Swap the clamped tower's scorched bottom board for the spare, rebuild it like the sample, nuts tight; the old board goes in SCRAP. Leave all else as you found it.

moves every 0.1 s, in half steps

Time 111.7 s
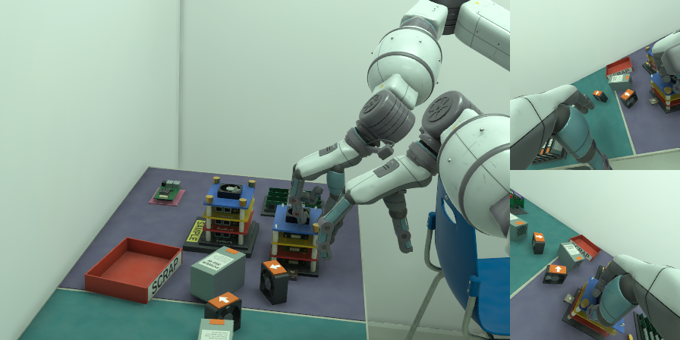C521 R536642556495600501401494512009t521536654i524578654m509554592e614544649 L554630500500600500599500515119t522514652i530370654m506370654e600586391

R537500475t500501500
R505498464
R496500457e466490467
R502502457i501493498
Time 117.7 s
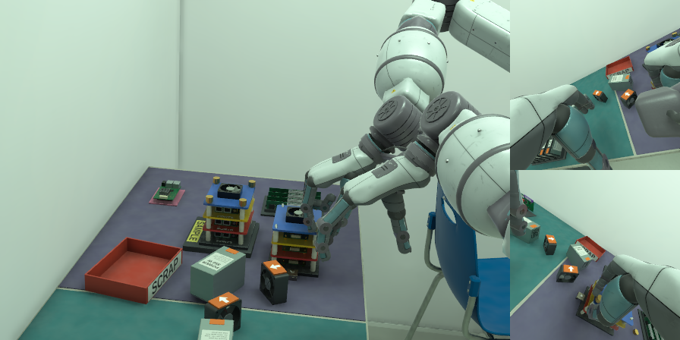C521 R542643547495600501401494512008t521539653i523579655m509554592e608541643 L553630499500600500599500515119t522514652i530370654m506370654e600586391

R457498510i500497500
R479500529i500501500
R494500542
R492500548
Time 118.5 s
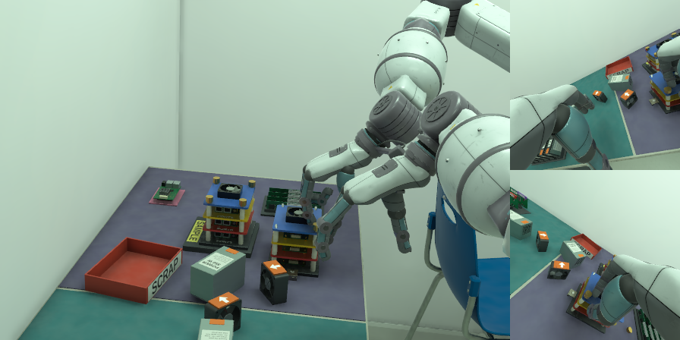C521 R542642555494600500401494512006t521539653i524578655m509554592e615545650 L554630500500600500599500515119t522514652i530370654m506370654e600586391

R497498460t501499500
R503502455
R496502465t500499500i501492499
R466500488i501492499
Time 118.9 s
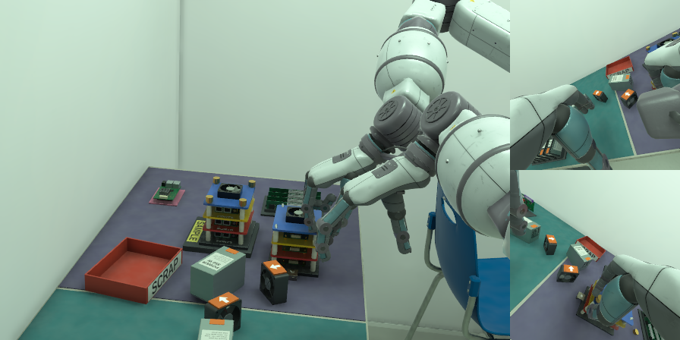C521 R542642548495600501401495511008t522539653i523580655m509554592e609542643 L553630499500600500599500515119t522514652i530370654m506370654e600586391

R457498510i500498500
R479502527i500501500
R494502540
R492500548
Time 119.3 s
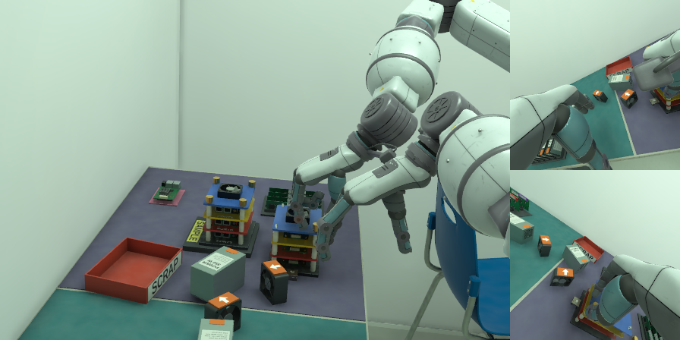C521 R537642551495600501401495511011t523534654i524577655m509554592e610543645 L554630499500600500599500515119t522514652i530370654m506370654e600586391

R506498537t498505499
R541500510t500507499
R550502486t500503499
R519500470t500501500
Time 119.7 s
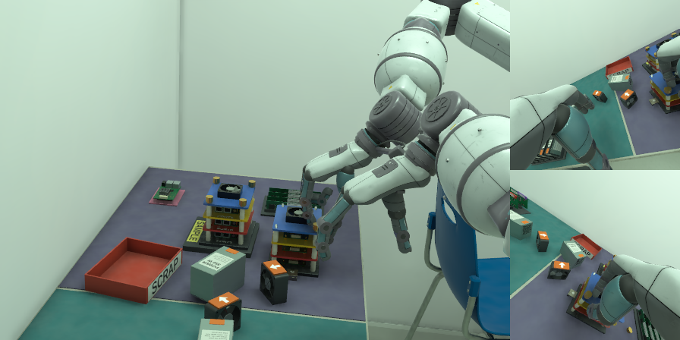C521 R542642555494600500401494512006t521539653i524578655m509554592e615544650 L554630500500600500599500515119t522514652i530370654m506370654e600586391

R497498462t500499500
R501500454
R510502461i501492498e475494478
R510500480i501492498
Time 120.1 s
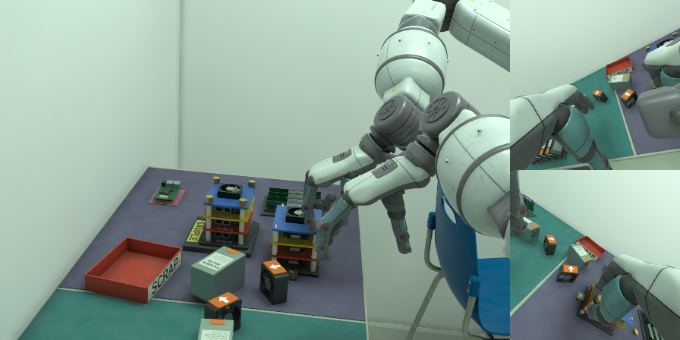C521 R543642547495600501401495511007t521539653i523579655m509554592e609542644 L553630499500600500599500515119t522514652i530370654m506370654e600586391

Ri500498500
R501500502i500501500
Ri500502501
hold
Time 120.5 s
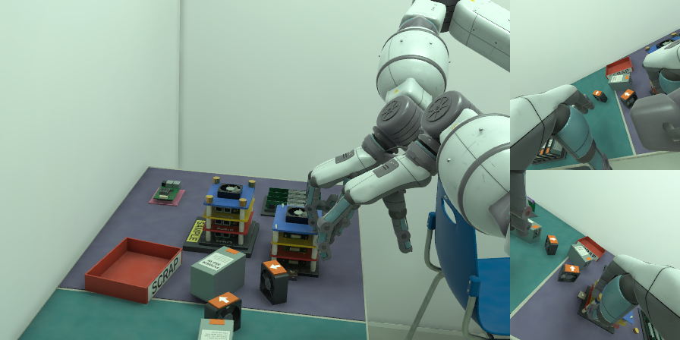C521 R543642547495600501401495512007t521539653i524577655m509554592e609542643 L554630500500600500599500515119t522514652i530370654m506370654e600586391

R494500498t500498500i499503500
R470500502t500497500i499503500
R450500508
R465502521
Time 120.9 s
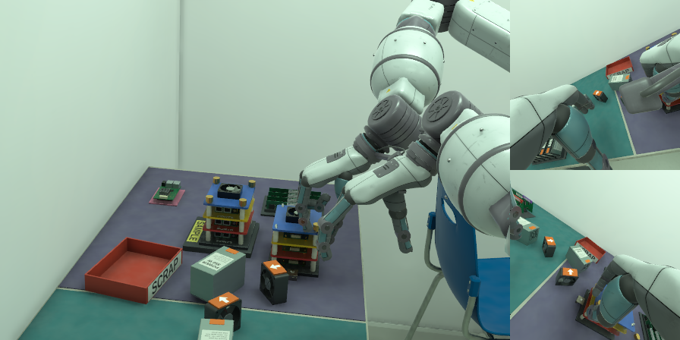C521 R538642547495600501401495511011t521536653i523580655m509554592e607542642 L554630500500600500599500515119t522514652i530370654m506370654e600586391

R490502534
R497498545
R495498544
R522500523
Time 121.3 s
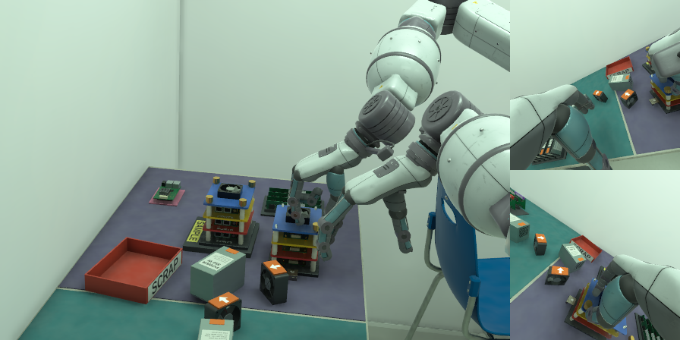C521 R536642555495600501401495511013t521534653i523581655m509554592e613544648 L554629500500600500599500515119t522514652i530370654m506370654e600586390

R553500497
R538500476
R505498464
R496500457
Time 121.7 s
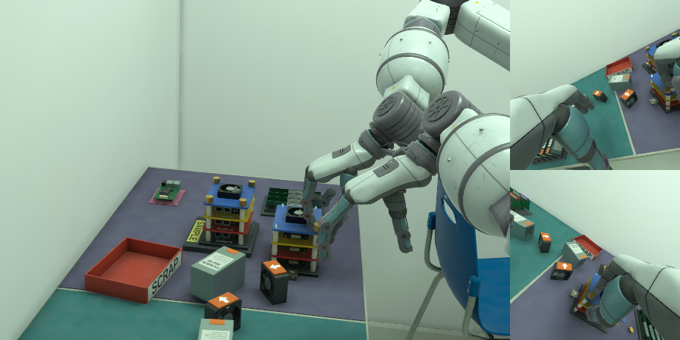C521 R542642553494600501401494512013t521535653i523583656m509554592e613543648 L554630500500600500599500515119t522514652i530370654m506370654e600586391

R502502459i501496499
R480502477i501495499
R452500500
R460500522i499500500
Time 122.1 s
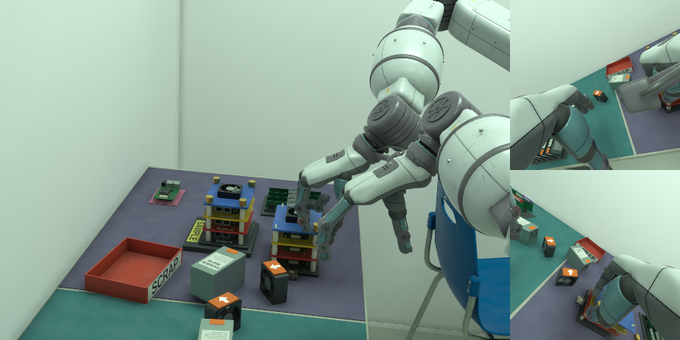C521 R537642547495600501401495511011t521535653i523580655m509554592e607541642 L554630499500600500599500515119t522514652i530370654m506370654e600586391

R487500536i500501500
R495500544i500501500e532520539
R495500546e532522539
R528500525t498506499
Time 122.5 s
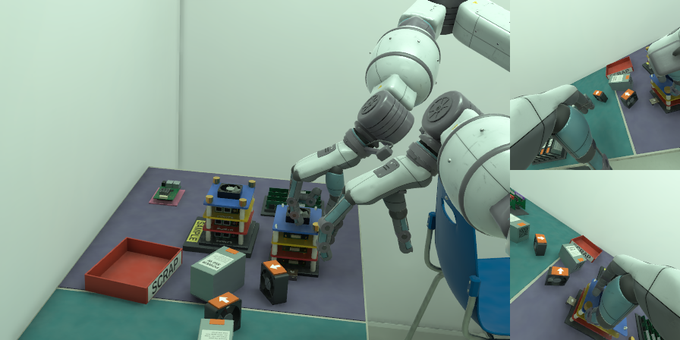C521 R536642554495600501401495511017t522530654i523581655m509554592e613544648 L554630499500600500599500515119t522514652i530370654m506370654e600586390

R562500495t500505499
R545500474t500501500
R507498462
R493500452
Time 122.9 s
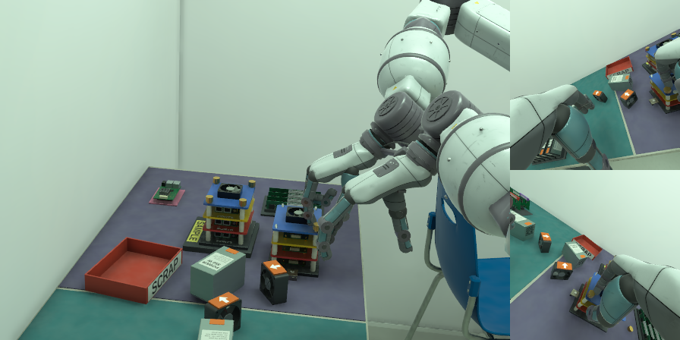C521 R543642552494600501401494512014t521536653i522586656m509554592e613544648 L554629500500600500599500515119t522514652i530370654m506370654e600586391

R499504448i501494499
R491502468i501493499
R477498493i500498500
R476500516
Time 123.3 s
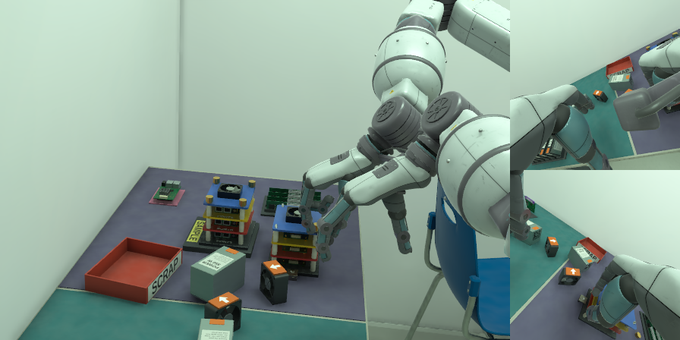C521 R540642545495600501401494511011t521535653i523580655m509554592e607541641 L554630499500600500599500515119t522514652i530370654m506370654e600586391

R486502525i500501500
R494502525
R502500521
R504502514
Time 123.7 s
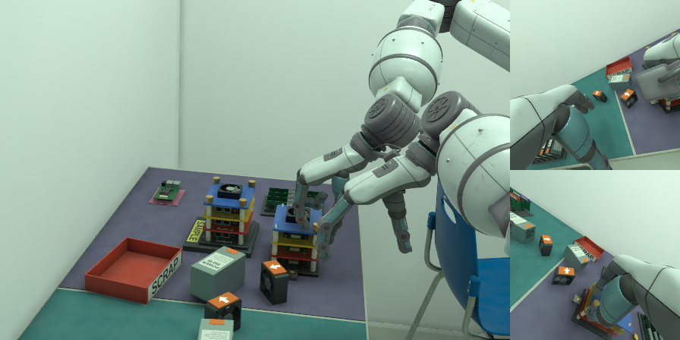C521 R538642550495600501401495511011t521535653i523580655m509554592e610542645 L554630500500600500599500515119t522514652i530370654m506370654e600586391

R504502507
R501506502
R500508500
R500506500
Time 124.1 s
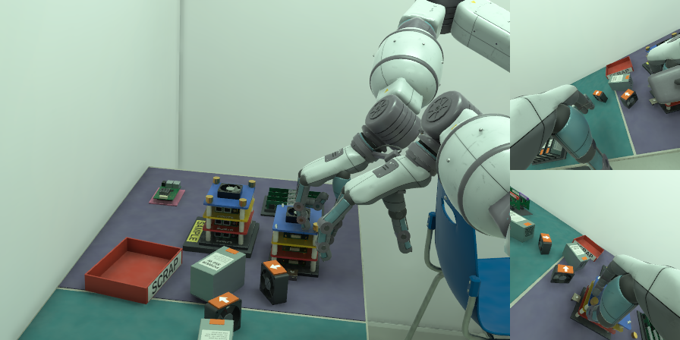C521 R539644551495600501401495511011t521535653i523580655m509554592e610543646 L554630500500600500599500515119t522514652i530370654m506370654e600586391

R500502500
hold
Ri499501500
Rt500502500i499499500
R500498500t500505500i500496500
R500494500t500505500
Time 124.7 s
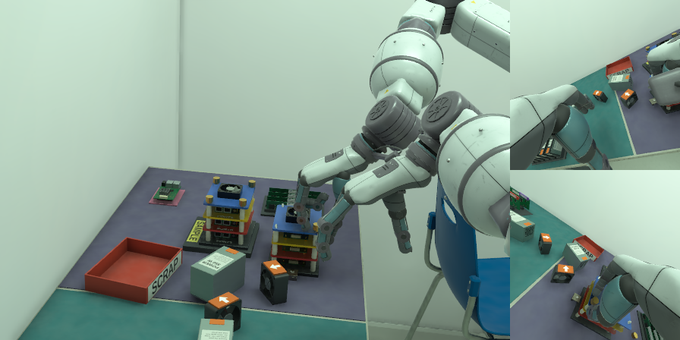C521 R539644551494600501401494511010t521536653i523580655m509554592e611543646 L554630500500600500599500515119t522514652i530370654m506370654e600586391

Rt500505500i501495500
Rt500505500i501496500
Rt500505500i501496500
Rt500502499i500498499
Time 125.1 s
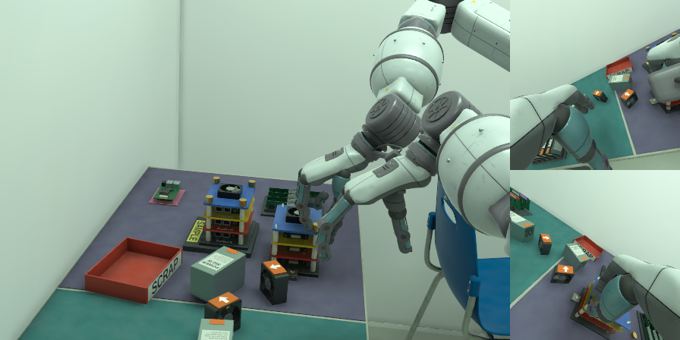C521 R539643551495600501401495511002t521542654i524575655m509554592e611543646 L554630500500600500599500515119t522514652i530370654m506370654e600586391

Rt501508497i501492497m500500498
R500500500500496500500t502514495i502486495m500499496
R500498500500484500500t501516495i502485495
R499496502500472500500m500500496
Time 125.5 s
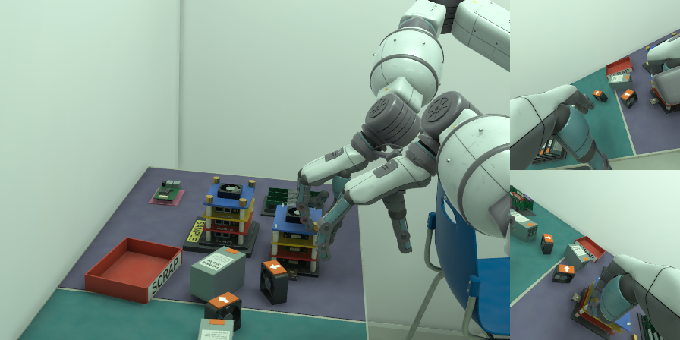C521 R539643551495600501400495506000t521543653i524573654m509554589e612543647 L554630500500600500599500515119t522514652i530370654m506370654e600586391

R499494502500478500500m500500496
R499494502t502515495m500500496
R498496499498498499500t503513496i502489497m500500496
Rt502507498i501494498m500500496
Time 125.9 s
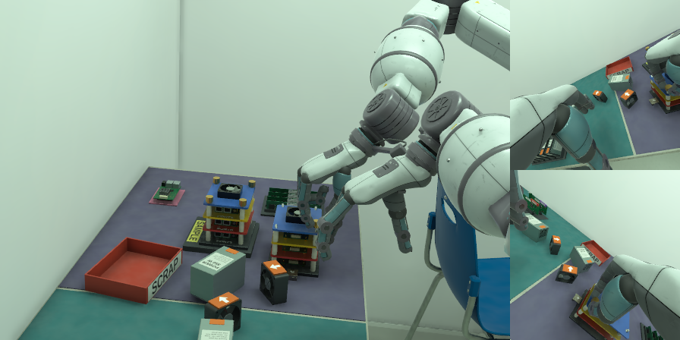C521 R539642551495600500400495496000t521544653i524573654m509554584e615544650 L554630500500600500599500515119t522514652i530370654m506370654e600586391

Rt502505499i501495499m500500496
hold
Rm500501498
Rm500501498
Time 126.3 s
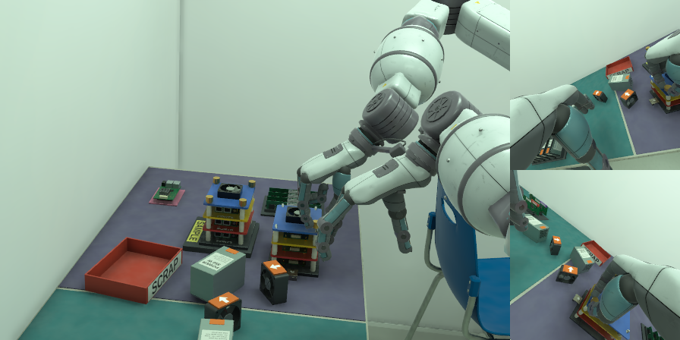C521 R539642551495600500400495496001t522543653i524574655m509554580e615544650 L554630500500600500599500515119t522514652i530370654m506370654e600586391

R502500501
hold
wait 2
R500498500t500505499i500496499m500501500
R499492502t500504499m500501501
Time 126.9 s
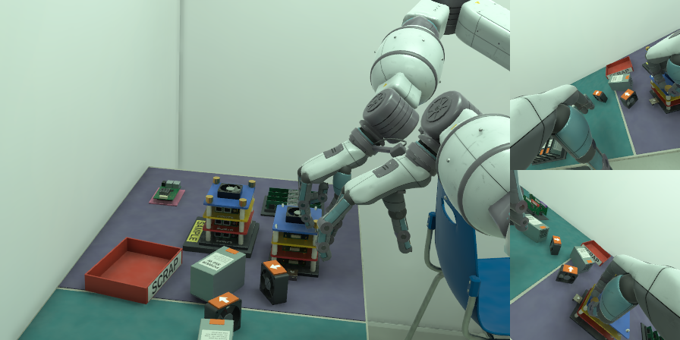C521 R539641552495600500400495496001t522543653i524574655m509555579e615544650 L554630500500600500599500515119t522514652i530370654m506370654e600586391

R499482502t500503499i500497499m500500502
R500476506m500500503
R499476523i500497499m500499503e527508523
R498482548500502500500t500503499i500498499m500500503
